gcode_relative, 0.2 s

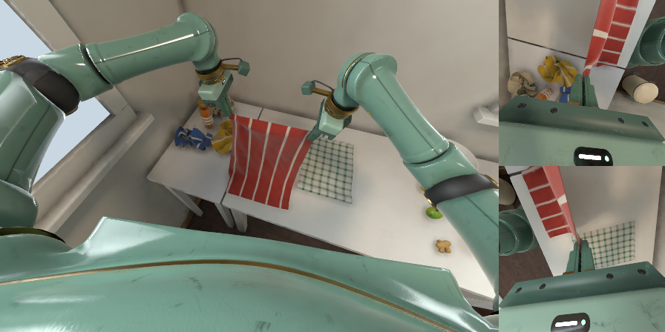R 465 -136 292, 13 14 -98, 98 -19 10, 2. L 511 136 311, 7 -19 -98, -98 17 -10, 2. Base. Head 8 60. Camera 107 9 685, 50 7 -87, 14 -99 0

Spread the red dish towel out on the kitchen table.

T1 G91 G1 X-19.7 Y3.7 Z23.6 A0.0 B-0.1 C0.0 S0.0
T2 G91 G1 X-19.5 Y4.3 Z23.0 A0.0 B0.0 C0.0 S0.0
